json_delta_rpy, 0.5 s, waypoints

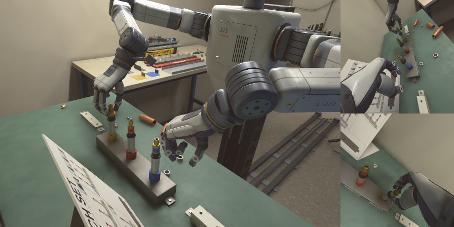R 579 -105 152, 0 -1 -100, 100 9 0, 22, tips 15 29 124, 24 66 126, 6 65 125, -10 41 61, -22 39 56. L 573 220 172, 0 0 -100, -35 94 0, 29, tips 15 -25 124, 24 -69 125, 6 -69 125, -10 -41 66, -21 -39 60. Base. Camera 879 488 502, -60 -64 -48, -75 66 7

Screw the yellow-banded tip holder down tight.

{"right": {"position": {"x": -0.6, "y": 0.3, "z": -0.4}, "rotation": {"roll": 0.2, "pitch": 0.0, "yaw": 0.1}, "grip": 0.13, "thumb": {"thumb_x": 0.0, "thumb_y": 4.0, "thumb_z": 0.0}, "index": {"index_x": 0.0, "index_y": -6.0, "index_z": -1.0}, "middle": {"middle_x": 0.0, "middle_y": -5.0, "middle_z": 0.0}, "ring": {"ring_x": -0.1, "ring_y": -0.8, "ring_z": 4.1}, "little": {"little_x": 0.9, "little_y": -0.2, "little_z": 3.6}}, "left": {"position": {"x": 0.0, "y": -0.1, "z": -0.1}, "thumb": {"thumb_x": -0.4, "thumb_y": 0.8, "thumb_z": 0.1}, "index": {"index_x": 0.1, "index_y": -0.4, "index_z": 0.1}, "middle": {"middle_x": 0.0, "middle_y": 0.0, "middle_z": 0.1}, "ring": {"ring_x": -0.1, "ring_y": 0.4, "ring_z": -0.3}, "little": {"little_x": -0.6, "little_y": 0.0, "little_z": -0.4}}, "base": {"forward": -0.1, "left": 0.0, "turn_left": 0.0}}
